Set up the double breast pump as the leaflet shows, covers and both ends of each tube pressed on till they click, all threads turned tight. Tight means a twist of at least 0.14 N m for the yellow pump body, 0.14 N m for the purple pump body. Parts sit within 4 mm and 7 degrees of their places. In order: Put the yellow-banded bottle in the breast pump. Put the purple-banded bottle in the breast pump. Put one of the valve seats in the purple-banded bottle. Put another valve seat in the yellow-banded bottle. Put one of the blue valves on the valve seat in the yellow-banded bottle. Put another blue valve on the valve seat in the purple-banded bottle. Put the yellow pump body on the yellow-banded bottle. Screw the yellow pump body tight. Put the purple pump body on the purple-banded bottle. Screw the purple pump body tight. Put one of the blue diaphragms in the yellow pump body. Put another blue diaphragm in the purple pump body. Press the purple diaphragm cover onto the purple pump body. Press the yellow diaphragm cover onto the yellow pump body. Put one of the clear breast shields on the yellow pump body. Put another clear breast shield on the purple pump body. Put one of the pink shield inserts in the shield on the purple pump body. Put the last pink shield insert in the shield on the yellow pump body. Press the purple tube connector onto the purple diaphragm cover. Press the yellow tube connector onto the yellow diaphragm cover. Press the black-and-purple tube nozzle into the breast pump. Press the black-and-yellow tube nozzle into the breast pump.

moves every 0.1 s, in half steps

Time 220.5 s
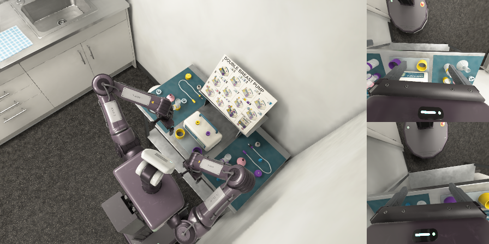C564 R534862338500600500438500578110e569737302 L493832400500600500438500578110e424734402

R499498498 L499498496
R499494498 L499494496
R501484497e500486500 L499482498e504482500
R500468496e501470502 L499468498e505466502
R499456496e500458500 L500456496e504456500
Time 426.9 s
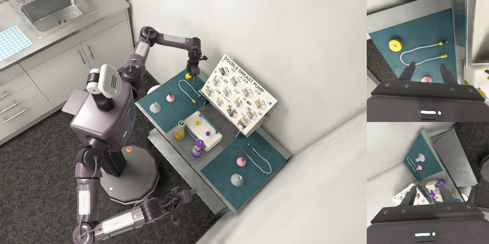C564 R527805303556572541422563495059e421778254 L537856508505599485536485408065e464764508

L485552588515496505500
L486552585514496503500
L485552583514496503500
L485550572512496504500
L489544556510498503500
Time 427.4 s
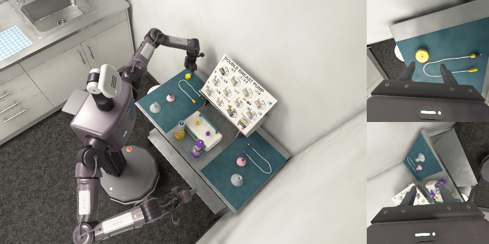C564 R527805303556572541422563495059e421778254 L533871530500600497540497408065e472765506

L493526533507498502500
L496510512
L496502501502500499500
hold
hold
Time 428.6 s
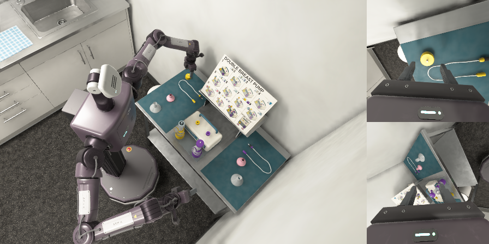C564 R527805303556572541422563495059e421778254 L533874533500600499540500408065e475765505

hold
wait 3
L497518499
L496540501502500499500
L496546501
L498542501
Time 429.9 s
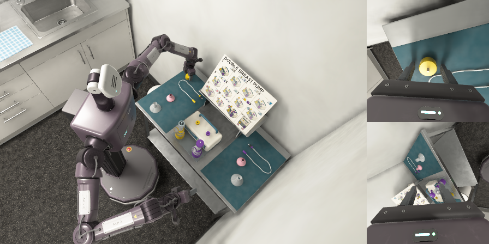C564 R527805303556572541422563495059e421778254 L533888533500600500540500408065e482769501

hold
L499498498500500500469
hold
hold
hold
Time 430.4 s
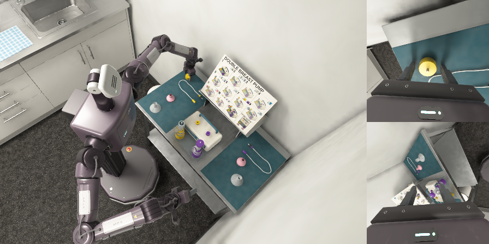C564 R527805303556572541422563495059e421778254 L533888533500600500540500408065e483770501

hold
hold
hold
hold
L497492497
L498470488500502500500
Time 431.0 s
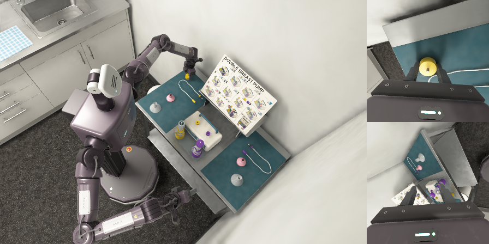C564 R527805303556572541422563495059e421778254 L533886533500600500540500408044e482769501

L494448472500504500500
L489440449500506500500
L485442424500508500500
L486444413500508500500
L487448411500508500500
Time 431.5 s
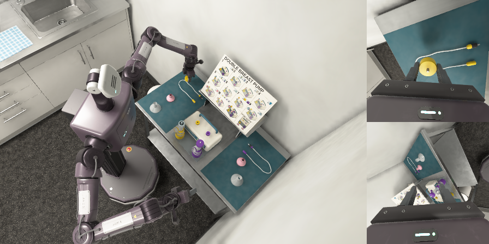C564 R527805303556572541422563495059e421778254 L531872518501600501534501406044e468764507

L488452408498508501500
L487454406498508501500e482502503
L485454407498508501500e486506503
L486454409500510500500e496504501
L486454409501510502500e506502500
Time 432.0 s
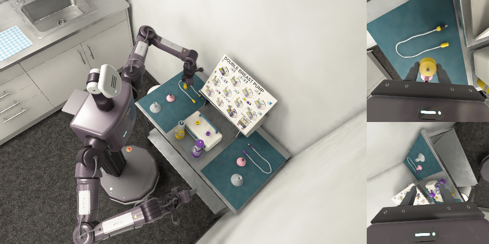C564 R527805303556572541422563495059e421778254 L528858490501600501525501403044e461763509

L485454407498508501500
L485456407498508501500
L487458411500508500500
L489466433500506500500
L492476456500504500500
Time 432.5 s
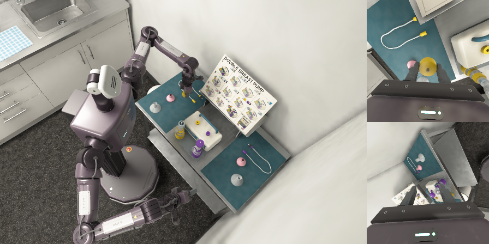C564 R527805302556572541422563495059e421778254 L525847468501600501519501402044e465763508

L494482464498504501500
L493484466
Re504504500 L493482466500504500500e525490492
L494484472e523488493
Re502500499 L494490479e519490495
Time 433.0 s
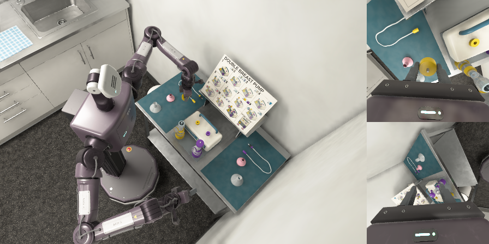C564 R527805303556572541422563495059e421778254 L524843459500600501516500401044e470762507

L498492484500502500500e513494495
L495494487e513498495
L497490486e511500496
L494492485e511504496
L496492484500502500500
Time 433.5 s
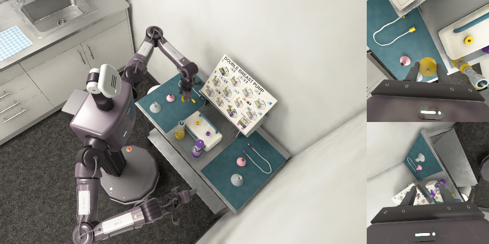C564 R527805303556572541422563495059e421778254 L524841455500600500515500401044e473761506

L497492486
L497492486
Re504502499 L495492487500502500500e507500497
L497492486500502500500
Re506504498 L494492485e506504500
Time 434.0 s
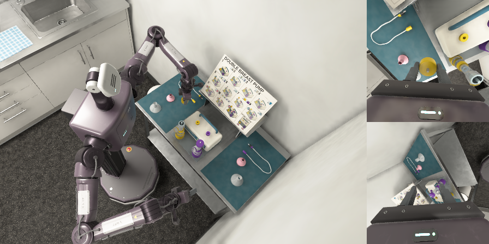C564 R527804303556572541422563495059e420777254 L523839451500600500513500401044e475759505

L497486482
Re510516498 L492482462503504501500e536414471
Re512520498 L493470438502506499500e552376452
Re510514492 L489460412502510499500e569344430
Re498484490 L487438394506512500500e599402436
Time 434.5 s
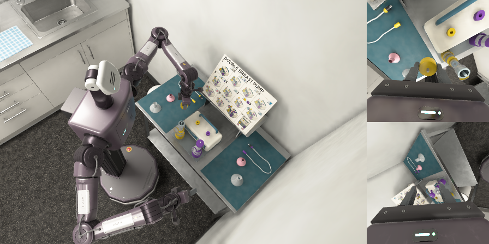C564 R527805303556572541422563495059e421778255 L522839441499600495511495401044e480759503

Re505498490 L485424385514512497500e616424423
L485406379518512495500
L484408382519510495500
L485450401519508493500
L488500436509506496500
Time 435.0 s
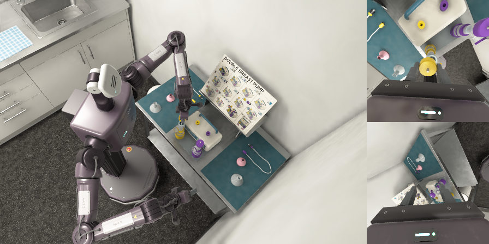C564 R527805302556572541422563496059e421777254 L518831412500600502501502400044e504746484

L492516473
L498510501
L500504506
hold
hold
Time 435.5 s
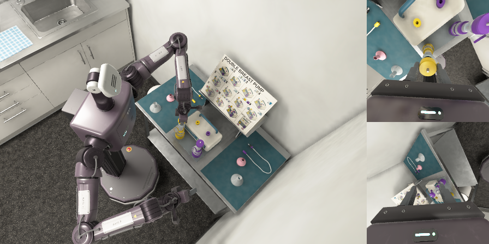C564 R527804303556572541422563495059e421777254 L518833411500600500500500400044e506745480

hold
hold
hold
L497500503
hold
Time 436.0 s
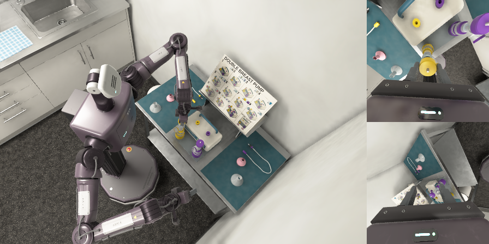C564 R527805302556572541422563495059e421777254 L518833411500600501500501400044e506745480

hold
hold
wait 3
L498500505
L496500506
hold
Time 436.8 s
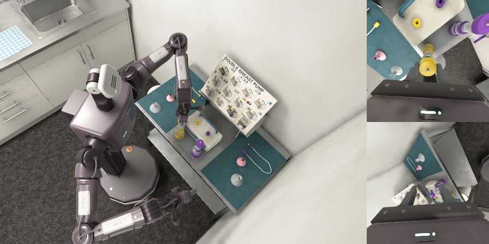C564 R527805302556572541422563495059e421777254 L518833411500600500500500400044e506746481

hold
hold
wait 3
L500508500
L503516501e505498496
L501518502e504492494
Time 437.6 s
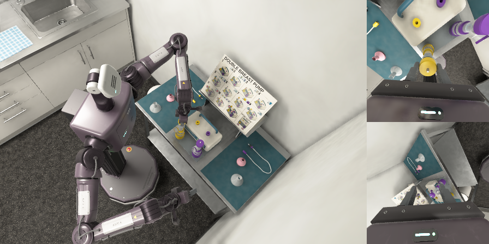C564 R527805302556572541422563495059e421777254 L519835411500600500500500400044e506746480

L498514501e504492494
L498512501e505498492
L498512501
L496516501
L497518503
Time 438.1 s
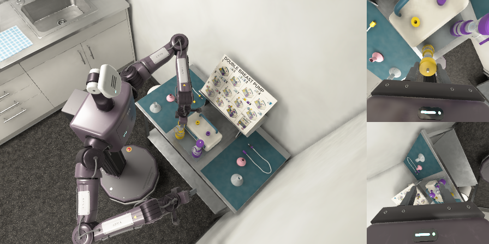C564 R527805302556572541422563495059e421777254 L518839411500600501500501400044e507746479

L499518503
L500518500
L498520501
L496526501
L497532503
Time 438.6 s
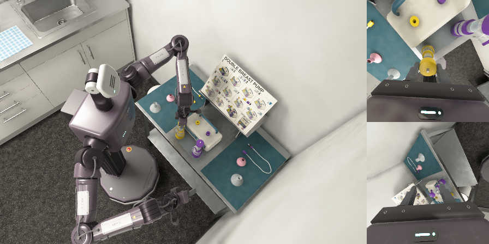C564 R526804302556572541422563495059e421777254 L518842411501600501500501400044e508747478

L500536504
hold
L498530505
L498520505
L496510506
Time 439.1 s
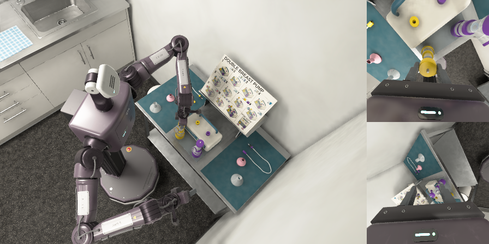C564 R526805302556572541422563496059e421778254 L519843411500600501500501400044e509747478

L496502506
L495494504
hold
hold
hold
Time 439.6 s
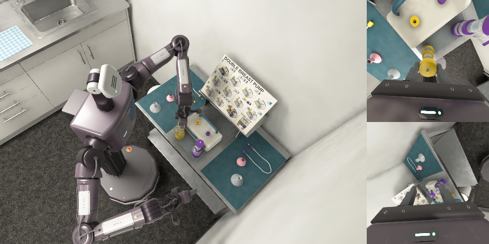C564 R527805302556572541422563495059e421777254 L519842411500600500500500400044e508748479

hold
hold
L499498503500508500500
L498498501500512500500
L498498501500508500500
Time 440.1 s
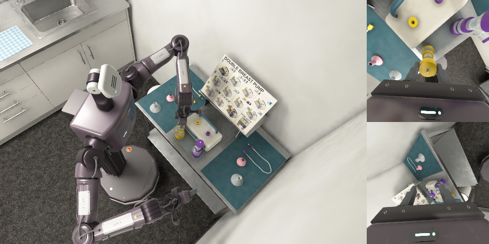C564 R527805302556572541422563495059e421777254 L519842411500600500495500400044e508747479

L498498501500502500515
hold
hold
hold
hold
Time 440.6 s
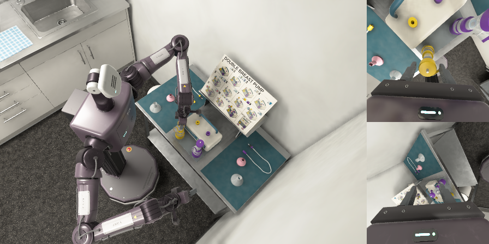C564 R527805302556572541422563495059e421777254 L519842411500600500494500400059e508747479

hold
L499496503
L499470503e496482500
L501442497500502500489
L522436481498504494500
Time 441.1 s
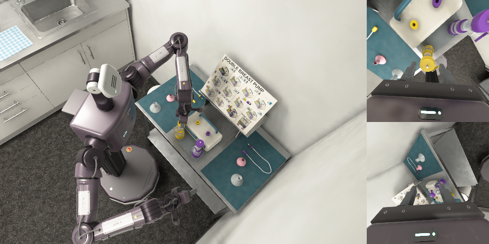C564 R527805303556572541422563495059e421777254 L520834410501600500493500400059e507744480

L549446461495506487500e506458472
L572466448493508483500e516458453
L584484440493510483500e526476445
L587498436495510482500e531490443
L585506437495510481500e532508445
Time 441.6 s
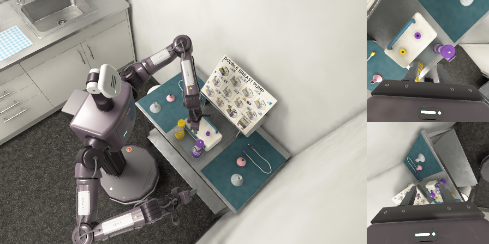C564 R527805302556572541422563495059e421777254 L539828396514599495486497401048e511736468

L584514440493510481500
L582522440493508481500
L581530443494508479500
L579538444496510478500
L577546444496510480500e523528437
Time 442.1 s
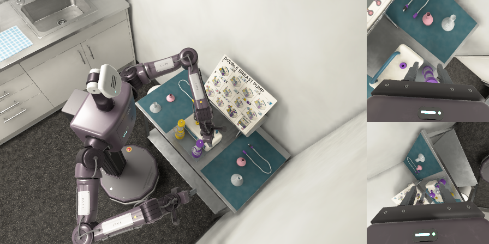C564 R527805302556572541422563495059e421777254 L565836378532594488475496403048e519742453

L575550445495508481500e521534438
L572552448495508481500e518540441
L571556451496508480500e515546438
L569558452496508480500e511552435
L565556453496508480500e507554435
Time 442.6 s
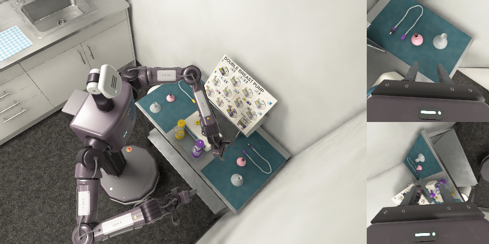C564 R527805302556572541422563495059e420777254 L583850364546587483468498405048e524752436

L559546460497508482500e503558447
L546536469497506486500
L524520484496502491500
hold
L498500505499500498500
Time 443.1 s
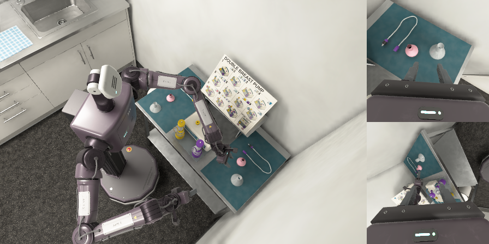C564 R527805302556572541422563495059e420777254 L594858356554582479464500407048e524761428

hold
hold
hold
hold
hold
L498500505
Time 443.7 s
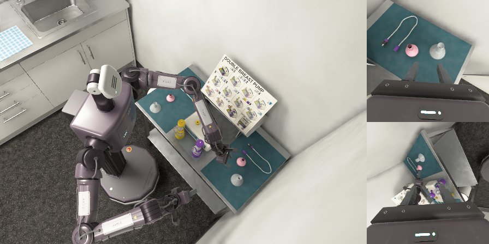C564 R527805302556572541422563496059e420777254 L594858356554582479464500407048e524761428

hold
hold
hold
B503498499
B510494499
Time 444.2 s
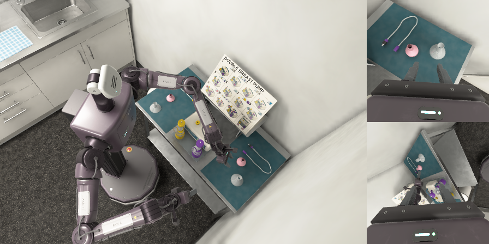C564 R527804302556572541422563495059e421777253 L594858356554581479464500407048e524761427

L500498500 B521488499
B530482499
B534479499
B534479499
B530482499
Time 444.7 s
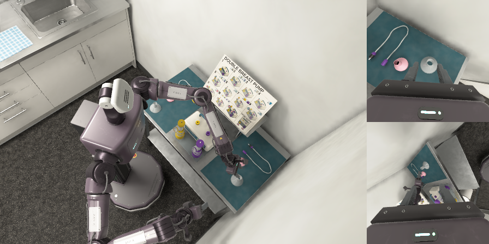C564 R541806285556572541422562496059e433778240 L608859339553582479463500407048e536762413

B522487499
B511493499
hold
hold
L497498503500500500500
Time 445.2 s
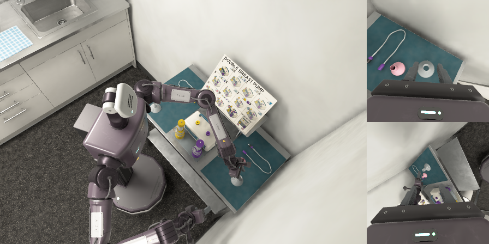C564 R542804283556572540422563496059e436777234 L610857337554581478463500407048e541761408

hold
hold
hold
hold
hold
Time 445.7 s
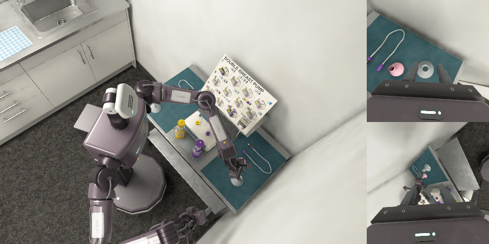C564 R543805282556572541422563496059e436777234 L611858335554582479463500407048e541761407

hold
L498500505
L500520504
L498540505
L498550507
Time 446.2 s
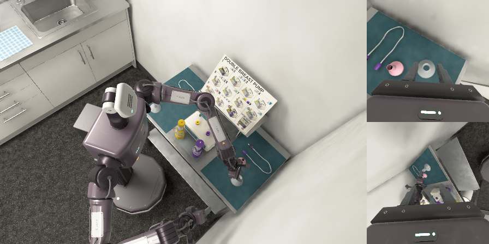C564 R543805282556572541422563496059e436777234 L610863336553582479463500407048e541764407

L499550509e495550493
L497546508e494550496
L496540506e493538488
L496530501
L498522501
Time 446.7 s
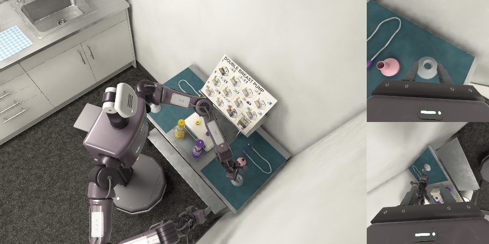C564 R543805282556572540422563496059e436777234 L610876337554582479463500407048e540774405

L499512503
hold
hold
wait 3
L497496503
hold
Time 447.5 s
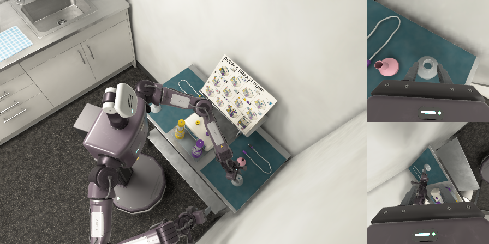C564 R543805282556572541422563496059e436777234 L610876337554582479463500407048e539775405

hold
hold
L500498504500500500477
hold
hold
hold
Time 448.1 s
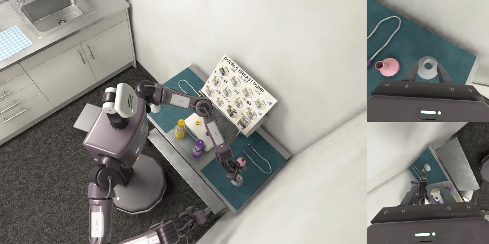C564 R543805282556572541422563496059e436777234 L611876337554582479463500407048e540775405

hold
hold
hold
hold
R495494515504498499500 L496484501495496504500
R490484536512494498500 L494458502488492509500
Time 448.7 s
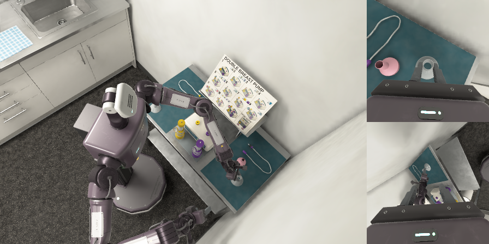C564 R543804283556572542422563496059e436777234 L610875337553582478464498407027e540775405

R482484559519490495540 L491436505481486516500
R477494580525486492540 L484426508471478524500
R475506589529484491540 L475422514467474530500
R476510589531486490540 L468426517466474535500
R477512590529486493540 L461430522467474536500e494478567
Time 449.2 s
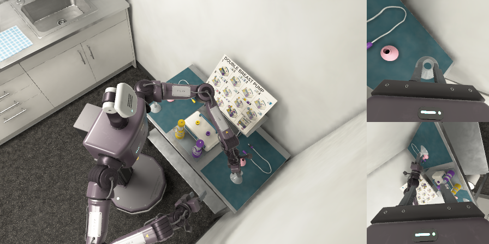C564 R537804303554555564427568503071e430781235 L605856339539585465488467406027e541766422

R479512590529484493531 L454434526470472538500
R484512590529484493500 L451436528472472539500
R490510590529484493500 L446442532473472541500
R494506590529484491500 L445446534475472542500
R499504591529484491500 L441450536479474545500
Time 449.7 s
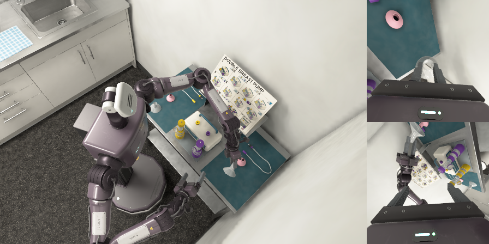C564 R534807328545531584430571511102e433793240 L592839347519584450528446420027e536763442

R505500590529484493500 L437452537479474547500
R508498587528484494500 L435454538481474546500
R510496580526486494500 L435456538484476547500
R512494570524488495500 L434458539487476548500
R509496550518490495500 L432458539489476549500e474496544
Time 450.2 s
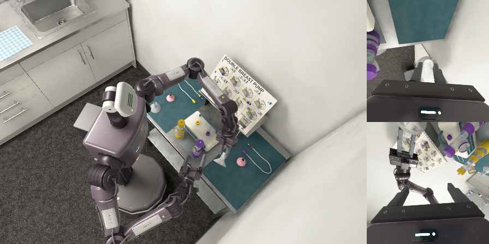C564 R536807349534507594432571519102e445809252 L577827356499579439564453439027e528764458

R501496525509494496500 L431458538490478551500
R498498507 L432456535492480552500
R498498501 L430456536495480553500
L430456536497480553500
R497500499 L430456536499482552500
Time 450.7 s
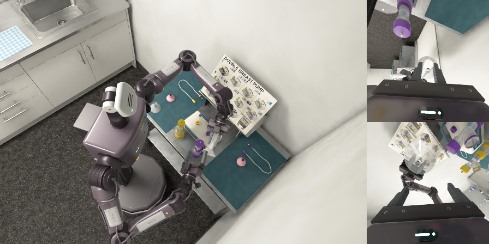C564 R538807355531500595433571521102e448812254 L557814368475567430591492460027e518763470

L434458530500486549500
L439464519501488547500
L454474509502492533500
L475486501500496517500
L489494498500500506500
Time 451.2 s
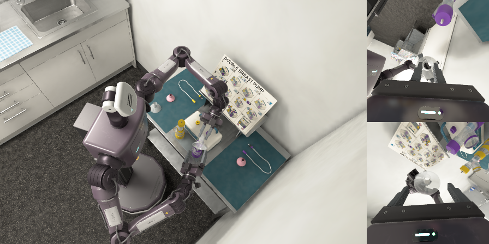C564 R538807355531501595433571521102e448812254 L544806373462556427592524470027e511763475

L493498498501500504500
hold
hold
hold
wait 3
R497498497 L497498497
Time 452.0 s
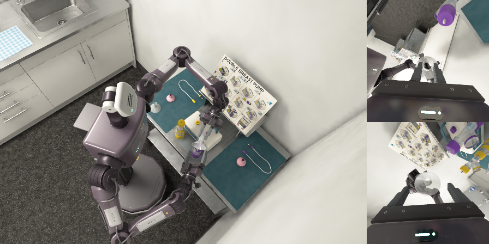C564 R538807355531501595433571521102e448812254 L544806373461556427592526470027e511763475

R495500493 L496500495
L496500495
hold
hold
hold
R497492499 L497492499e502490495
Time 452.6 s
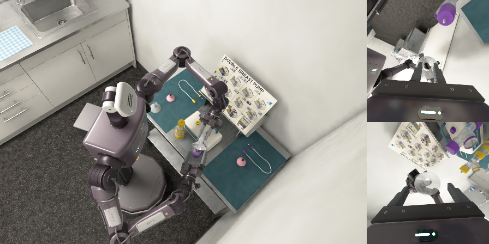C564 R538807354531501595433571521102e447811254 L543806372461556427592526470027e512764475

R497478499e504480499 L497478499e503476497
R496462500e504464499 L496462500e503466497
R496454500e504458500 L495454498e505460496
R496452500e504458500 L495452498e505458496
R496458500e504460500 L496458500e505460496
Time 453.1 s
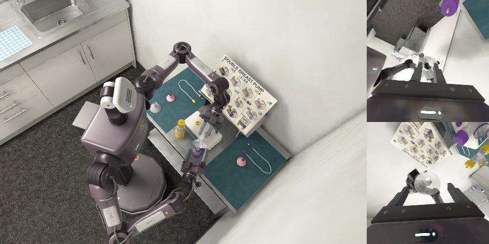C564 R538797354531501595433571521102e447802253 L543796372461556427592526470027e511754475

R497472499e501464502 L497472499e505464496
R497488499e501480502 L499488498
R497498499
hold
hold
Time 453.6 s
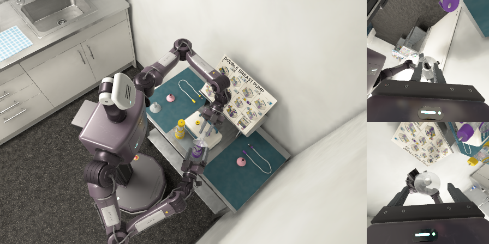C564 R538794354531501595433571521102e447798253 L544792372461556427592526470027e512749475

L496496500
R496496501
R501496514502500499500
R506496528
R507496529
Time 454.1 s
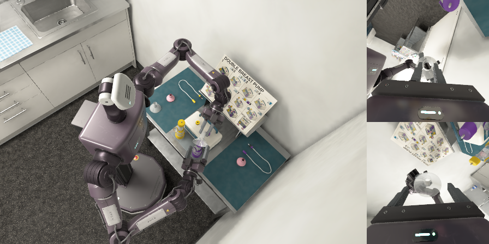C564 R539793358531500595433571522102e449799255 L543792372461556427592526470027e511749475

R506496526
R504498522
R502498516
hold
hold
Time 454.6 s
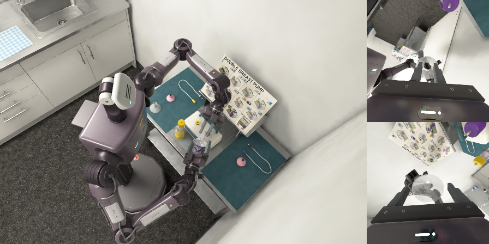C564 R540793363531500595433571522102e453801258 L543792372461556427592526470027e511749475

hold
hold
R497498499500500500475
hold
hold
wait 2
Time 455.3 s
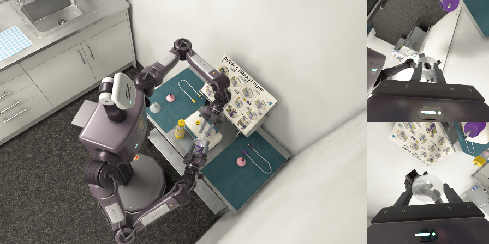C564 R540793363531500595433571522079e453801258 L544792372461556427592526470027e511749475

hold
L495498498500500500515
R497500499500500500497
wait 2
R495498491 L500500506
R485498467 L508500531
